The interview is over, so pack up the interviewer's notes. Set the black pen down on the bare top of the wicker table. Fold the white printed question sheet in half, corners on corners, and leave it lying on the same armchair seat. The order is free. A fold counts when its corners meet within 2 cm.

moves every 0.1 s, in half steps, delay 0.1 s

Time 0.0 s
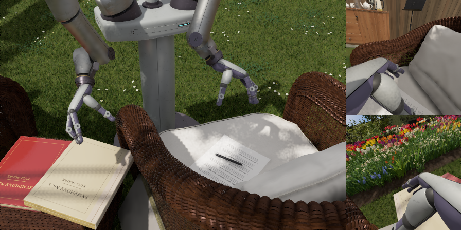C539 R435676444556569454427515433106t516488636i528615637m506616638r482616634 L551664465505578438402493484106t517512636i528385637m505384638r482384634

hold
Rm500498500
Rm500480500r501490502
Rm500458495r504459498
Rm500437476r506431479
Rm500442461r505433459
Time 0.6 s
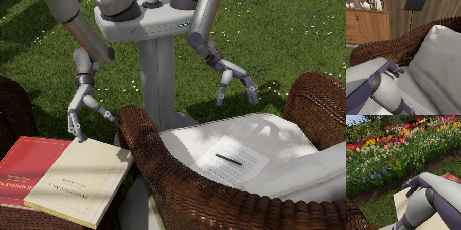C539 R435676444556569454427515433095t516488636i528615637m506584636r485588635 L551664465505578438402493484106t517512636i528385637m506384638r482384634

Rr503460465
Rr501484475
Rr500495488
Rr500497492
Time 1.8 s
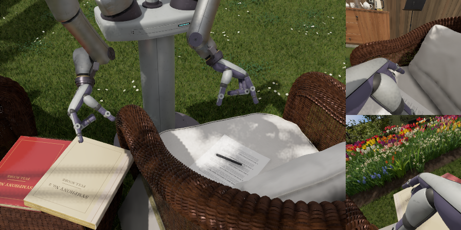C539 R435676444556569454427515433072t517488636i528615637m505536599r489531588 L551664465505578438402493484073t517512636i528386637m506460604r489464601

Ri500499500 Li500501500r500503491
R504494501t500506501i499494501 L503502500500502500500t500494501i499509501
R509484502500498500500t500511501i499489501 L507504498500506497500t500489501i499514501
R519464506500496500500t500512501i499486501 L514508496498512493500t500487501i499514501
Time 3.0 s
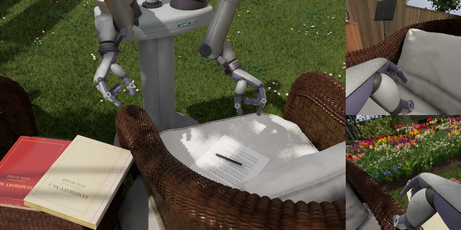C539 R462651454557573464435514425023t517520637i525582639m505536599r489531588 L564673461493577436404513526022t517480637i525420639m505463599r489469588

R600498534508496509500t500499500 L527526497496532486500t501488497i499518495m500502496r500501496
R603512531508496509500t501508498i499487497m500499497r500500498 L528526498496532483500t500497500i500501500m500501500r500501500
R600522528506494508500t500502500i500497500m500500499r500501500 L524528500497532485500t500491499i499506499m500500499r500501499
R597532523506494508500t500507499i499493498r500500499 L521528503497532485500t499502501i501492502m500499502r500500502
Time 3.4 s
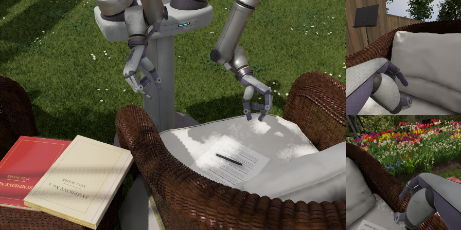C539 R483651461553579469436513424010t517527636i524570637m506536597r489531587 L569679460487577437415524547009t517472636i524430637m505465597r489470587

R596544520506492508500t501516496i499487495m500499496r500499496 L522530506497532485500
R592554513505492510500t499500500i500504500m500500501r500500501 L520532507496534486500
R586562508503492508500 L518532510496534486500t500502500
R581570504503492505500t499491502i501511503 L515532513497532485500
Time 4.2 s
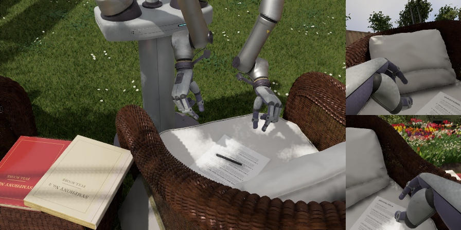C539 R520679466546586479443510418010t516528636i525574638m505536598r489531588 L576693465475579444455542579014t516474637i525424638m506464599r489470588

R566582497502492504500 L507538525496534486500
R565580495502492504500 L506538527496534486500
R566580494502492504500 L505538528496532486500
R563584494502492504500 L504538530496532486500
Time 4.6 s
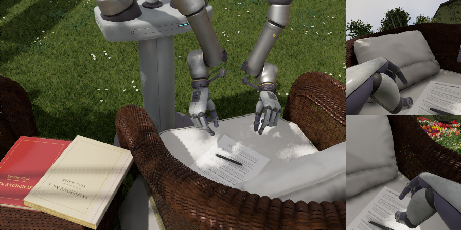C539 R534697465544588483448510415010t516528636i525574638m506536598r489531588 L578702471470581450481547586014t516474637i525424638m506464599r489470588

R561586494500492503500 L505540531495532488500
R548584494500494500500 L504542532496534489500
R532580493500496500500 L502540534498534487500
R518566494500498500500 L501538533495532488500
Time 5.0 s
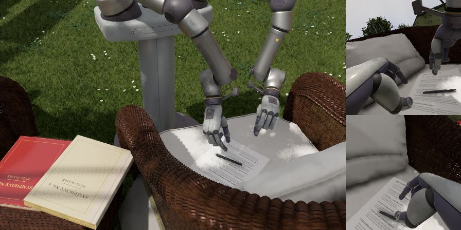C539 R546716464543589486452509413010t516528636i525574638m506536598r489531588 L578711478467583455508550586014t516474637i525424638m506464599r489470588

R508544497 L499534528495528490500
R503522497 L499528523498520493500
L500516516500514494500
L501508508
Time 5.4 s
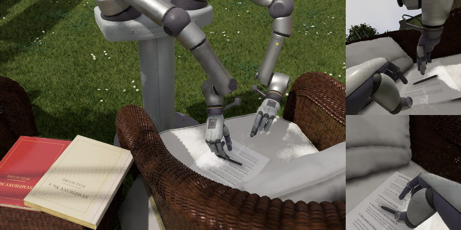C539 R548724464543589486452509413010t516528636i525574638m506536598r489531588 L578718484465585460527550582014t516474637i525424638m505464599r489470588

L500502503498502499500
R500500500 L500500500
hold
hold
R500502500
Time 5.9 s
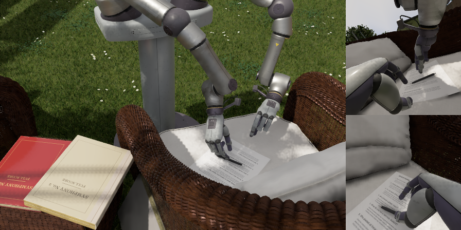C539 R548724464543589486452509413010t516528636i525574638m505536598r489531588 L578719485465585460530550581014t516474637i525424638m505464599r489470588

R500508503500498500500
R502512504
R500512503
R500510503500498497500
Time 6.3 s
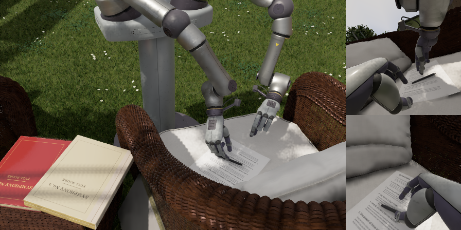C539 R548726464543589486453509412010t516528636i525574638m505536598r489531588 L578719485465585460530550581014t516474637i525424638m505464599r489470588

R500510503
R500512503
R500512503
R500510503
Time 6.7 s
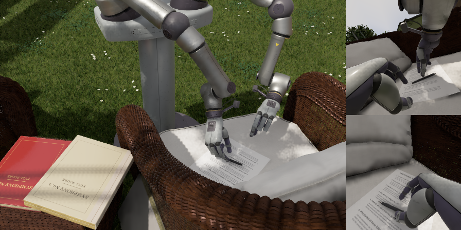C539 R548728465544589487454510412010t516528636i525574638m506536598r489531588 L578719485465585460530550581014t516474637i525424638m505464599r489470588

R500510503500498500500
R500512503
R500512503
R502512501498500499500
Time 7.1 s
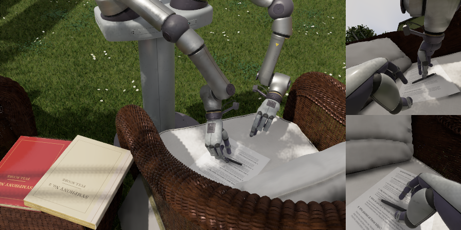C539 R548731466545589487455510411010t516528636i525574638m506536598r489531588 L578719485465585460530550581014t516474637i525424638m506464599r489470588

R500514500
R500516500
R500514500
R499510502
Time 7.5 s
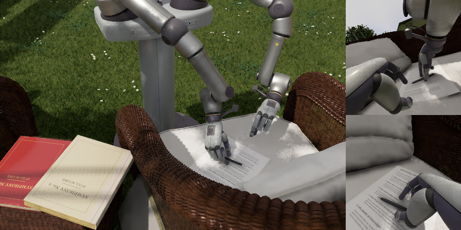C539 R548734466545588486455510411010t516528636i525574638m505536598r489531588 L578719485465585460530550581014t516474637i525424638m505464599r489470588

R500500500
hold
hold
hold
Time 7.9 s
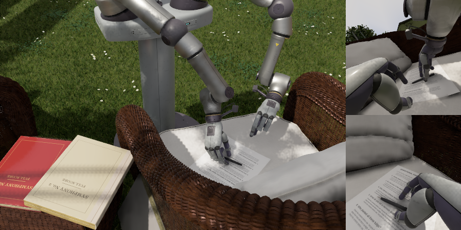C539 R548734466545588486455510411011t516528637i524574638m505536598r489531588 L578719485465585460530550581014t516474637i525424638m506464599r489470588

Rt500501501
hold
R499500502
hold
R502498501i500500501
hold
Rt500500499
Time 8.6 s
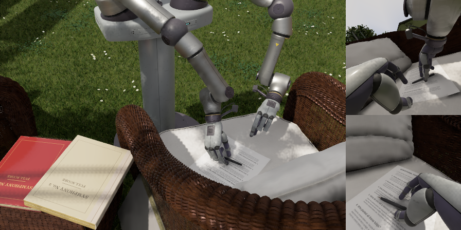C539 R548734466545588487455510411010t517529637i525574638m506536598r489531588 L578719485465585460530550581014t516474637i525424638m506464599r489470588

Ri500500499
hold
Rt500503500i500495499
Rt500504500i500496500
hold
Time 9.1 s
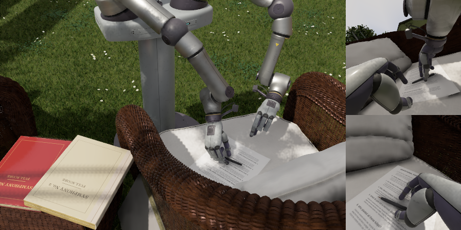C539 R548734466545588486455510411007t517530637i524571638m505536598r489531588 L578719485465585460530550581014t516474637i525424638m505464599r489470588

Rt500504500i500496500
hold
Rt500503500i500496500
Rt500504500i500496500
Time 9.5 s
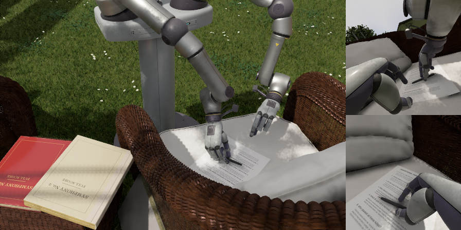C539 R548734466545588486455510411001t517534637i524567638m505536598r489531588 L578719485465585460530550581014t516474637i525424638m505464599r489470588

Ri500496500
Rt499504500i499496500
Rt499504500i499496500
Rt499505500i499496500
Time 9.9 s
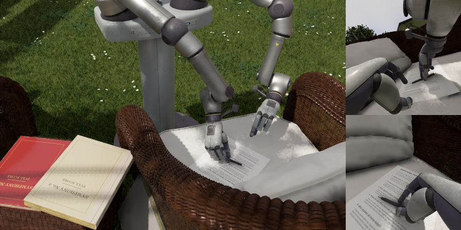C539 R548733466545588486455510411000t517537637i523562638m505536599r489531588 L578719485465585460530550581014t516474637i525424638m506464599r489470588

Rt500506500i500496500
Rt500507499i500495500
Ri500497499r500500499
Rt500512497i499492497m500498496r500499496
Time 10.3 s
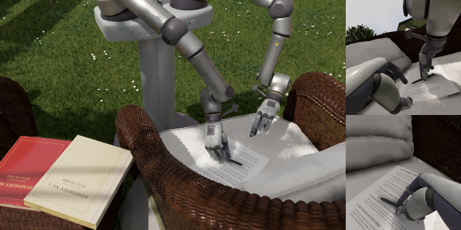C539 R548733466545588487455510411000t517538638i523558639m505537599r489531588 L578719485465585460530550581014t516474637i525424638m505464599r489470588

Rm500498495r500498495
Rt500511497m500498495r500499495
Rm500498495r500499495
Rm500498495r500499495
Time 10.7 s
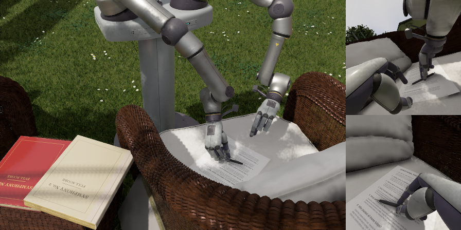C539 R548733466545588486455510411000t517540638i523557638m505537597r489529584 L578719485465585460530550581014t516474637i525424638m506464599r489470588

Rm500498495
Rm500498495
R500500500m500498495
R500494500
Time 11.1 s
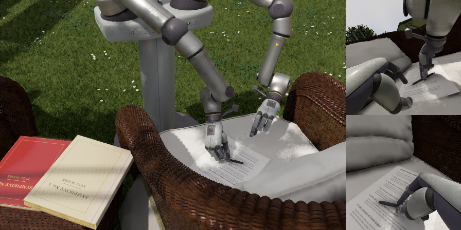C539 R548733466545588486455510411000t517541638i523558638m505536594r489529579 L578719485465585460530550581014t516474637i525424638m506464599r489470588

R500484500
R499470502m500498496
R498454499i500495498m500498496r500500499
R498448499t500508497i500494497m500498495r500500498
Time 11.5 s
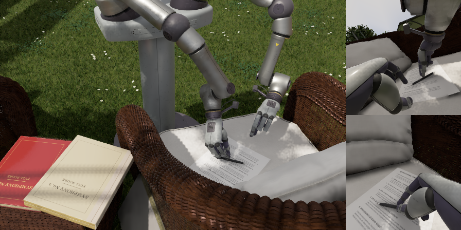C539 R548728466545588486455510411000t517544637i523555637m505535592r489528579 L578719485465585460530550581014t516474637i525424638m506464599r489470588

R500452500t500509497i499493497m500498495r500500497
R502464501t500510497i499492497m500498495r500500496
R501476498t500511496i499491496m500499495r500500496
Rt500512496i499490496m500499495r500500496
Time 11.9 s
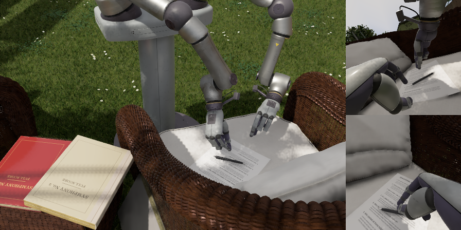C539 R548719466545588486455510411000t517544637i523555637m505534590r489528575 L578719485465585460530550581014t516474637i525424638m506464599r489470588

R500498500t500509497i499492497m500499495r500499496
Rt500502499i500499500m500499495
Rr500500501
Ri500499499m500499497r500501504
R500508500500498500500t499499499i500503500m500499500r500501507
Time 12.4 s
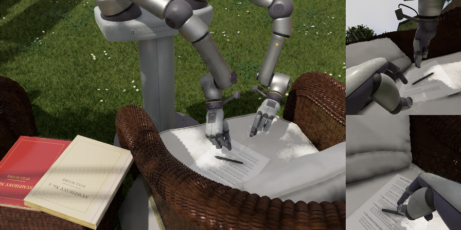C539 R548718466545588486455510411000t517544637i523555638m505534589r489528571 L578719485465585460530550581014t516474637i525424638m505464599r489470588

R501516498t499492500i501510501m500501506r500502510
R501526498501498498500t499488501i501514501m500501507r500502512
R503534497500496497500t499489501m500503509r500502509
R501540496t499494500m500501506r500501506
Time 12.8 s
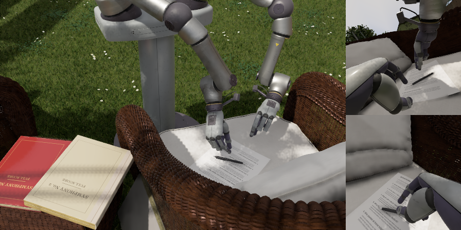C539 R548721466545588487456510411000t517540636i523562638m505534590r489529580 L578719485465585460530550581014t516474637i525424638m506464599r489470588

R503536497498496499500m500501504
R501528498t501500500
R500520500500498500500t500501500
R500510500
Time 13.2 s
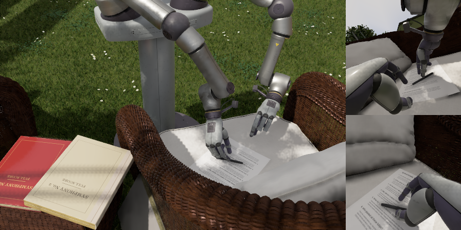C539 R549729465547588488458510410005t516532636i524570638m506536598r489531588 L578719485465585460530550581014t516474637i525424638m506464599r489470588

hold
R501500498
hold
hold
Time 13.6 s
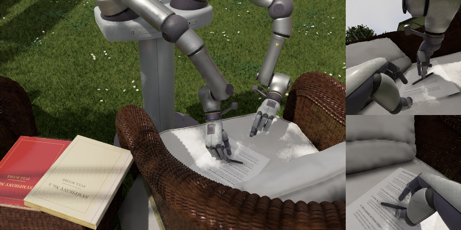C539 R549731465547588488459510409004t516533637i524570638m506536599r489531588 L578719485465585460530550581014t516474637i525424638m506464599r489470588

hold
R499502502497498500500
R499506502
R499508502494498500500
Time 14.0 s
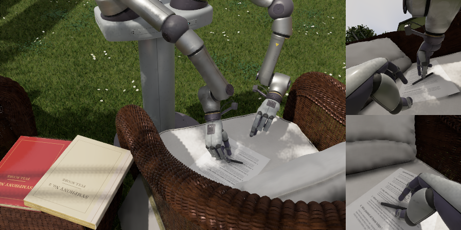C539 R549731465547588488460509409004t516533637i524570638m505536599r489531588 L578719485465585460530550581014t516474637i525424638m506464599r489470588

R499510502493498502500
R499512502494498500500
R498510499
R497510500499500502500
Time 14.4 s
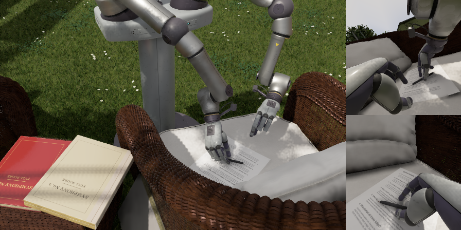C539 R548733465547587485461505408004t516533637i524570638m505536599r489531588 L578719485465585460530550581014t516474637i525424638m505464599r489470588

R499510502
R500500500500500500500
hold
Rt499499501
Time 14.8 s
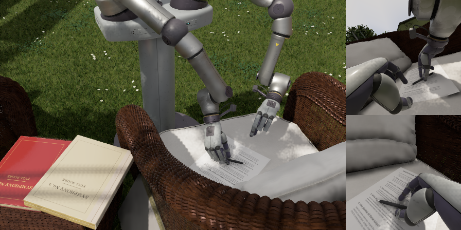C539 R548734465546587485461505408004t517533637i524570638m506536599r489531588 L578719485465585460530550581014t516474637i525424638m506464599r489470588

hold
R500500500t499499500
hold
Rt499503500i500496500
Rt499505500i499494500
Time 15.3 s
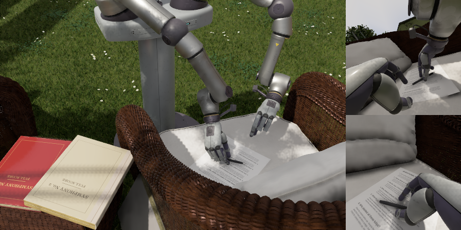C539 R548734465546587485461505408004t517532637i524570638m505536599r489531588 L578719485465585460530550581014t516474637i525424638m505464599r489470588

Rt500505500i500494500
Rt500506500i500494500
Rt499507499i499494499
Rt499507499i499494499
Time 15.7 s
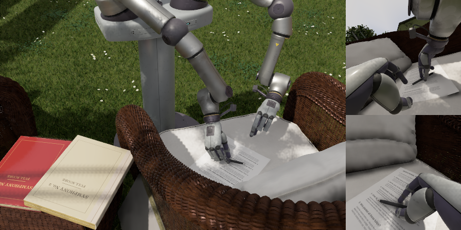C539 R548734465546587485461505408000t517535638i524564639m506536599r489531588 L578719485465585460530550581014t516474637i525424638m505464599r489470588

Rt499508499i499494500
hold
Rt499504499i500499500
R500502500t500510497i500494497m500499498r500500499
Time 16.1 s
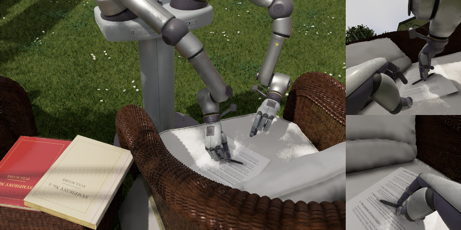C539 R548733465546587485461505408000t517537638i523557639m505537599r489531588 L578719485465585460530550581014t516474637i525424638m505464599r489470588

Rt500513497i499491497m500498495r500499495
hold
Rt500512497m500498495r500499495
Rt500512497i499492497m500498495r500499495
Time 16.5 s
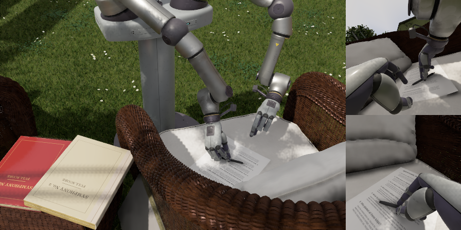C539 R548733465546587485461505408000t517538638i523556638m506536597r489530584 L578719485465585460530550581014t516474637i525424638m506464599r489470588

Rt500513496m500498495r500499495
hold
Rm500498495r500500497
hold
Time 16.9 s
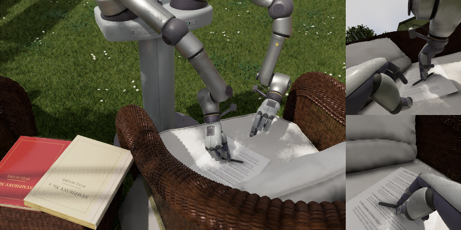C539 R548733465546587485461505408000t517539638i523555638m505536595r489529579 L578719485465585460530550581014t516474637i525424638m506464599r489470588

hold
Rm500498495
R500498500
R500492500
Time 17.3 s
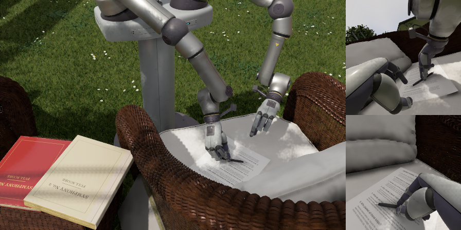C539 R548733465546587485461505408000t517539638i523556638m506535593r489529577 L578719485465585460530550581014t516474637i525424638m506464599r489470588

R499486502499500502500m500498495
R499480502t500508498
R500474500t500509498i499494498m500498495r500499499
R501468498t500510497i499493497m500499495r500499497
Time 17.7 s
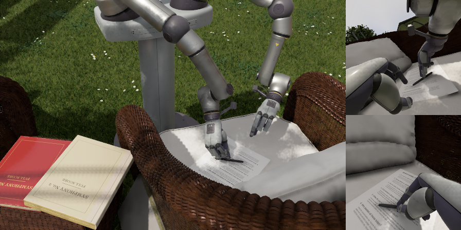C539 R548731465546587484461504408000t517543637i523553637m505534590r489529577 L578719485465585460530550581014t516474637i525424638m505464599r489470588

R500466500t500511496i499491496m500499495r500500496
R500466500t501512496m500499495r500500496
R500472500i499490496m500499495r500500497
R500480500
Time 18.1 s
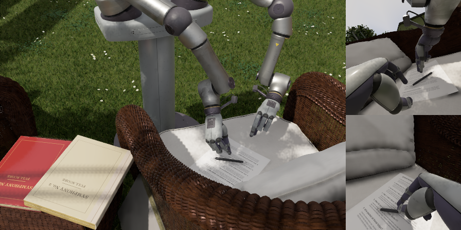C539 R548723465546587484461504408000t516544637i523554638m505534589r489529573 L578719485465585460530550581014t516474637i525424638m505464599r489470588

R500488500t501504499i500497499m500499495r500499498
R501492498t500504499r500500501
Rt500504499i500498499m500498497r500500504
Rm500499499r500501505
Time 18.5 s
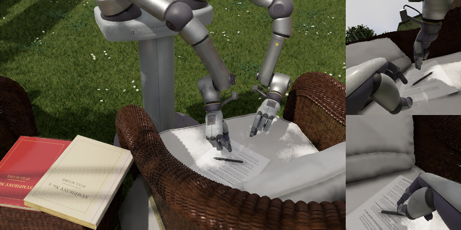C539 R548720465546587484461504408000t516544637i523555638m506534587r489528571 L578719485465585460530550581014t516474637i525424638m505464599r489470588

Rm500499500r500501505
Rm500500501
Rt500504498r500500502
hold
